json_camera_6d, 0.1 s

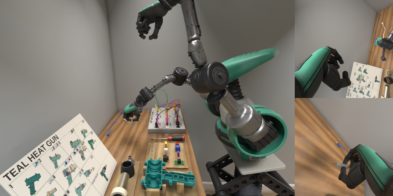R -90 138 1040, 9 80 60, -97 -6 22, 1, tips 17 34 106, 19 56 108, 6 45 63, -10 43 56, -22 42 51. L -6 -226 681, -31 94 9, 67 29 -69, 13, tips 17 -27 107, 17 -66 107, 6 -44 75, -10 -40 66, -21 -39 59. Base. Camera 536, -5 -96 -27
{"right": {"position": [-0.090, 0.138, 1.040], "rotation": [-0.208, 0.602, -0.771, -0.974, -0.057, 0.219], "gripper": 0.001, "thumb": [0.017, 0.034, 0.106], "index": [0.019, 0.056, 0.108], "middle": [0.006, 0.045, 0.063], "ring": [-0.010, 0.043, 0.056], "little": [-0.022, 0.042, 0.051]}, "left": {"position": [-0.006, -0.226, 0.681], "rotation": [0.677, 0.154, 0.720, 0.665, 0.290, -0.688], "gripper": 0.013, "thumb": [0.017, -0.027, 0.107], "index": [0.017, -0.066, 0.107], "middle": [0.006, -0.044, 0.075], "ring": [-0.010, -0.040, 0.066], "little": [-0.021, -0.039, 0.059]}, "base": [0.000, 0.000, 0.000]}

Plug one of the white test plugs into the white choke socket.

{"right": {"position": [-0.049, 0.134, 1.038], "rotation": [-0.204, 0.729, -0.653, -0.970, -0.058, 0.238], "gripper": 0.001, "thumb": [0.018, 0.042, 0.102], "index": [0.020, 0.049, 0.104], "middle": [0.006, 0.045, 0.063], "ring": [-0.010, 0.043, 0.056], "little": [-0.022, 0.042, 0.051]}, "left": {"position": [-0.005, -0.226, 0.681], "rotation": [0.677, 0.155, 0.720, 0.665, 0.291, -0.688], "gripper": 0.013, "thumb": [0.017, -0.027, 0.107], "index": [0.017, -0.067, 0.107], "middle": [0.006, -0.043, 0.075], "ring": [-0.010, -0.040, 0.066], "little": [-0.021, -0.039, 0.059]}, "base": [0.000, 0.000, 0.000]}
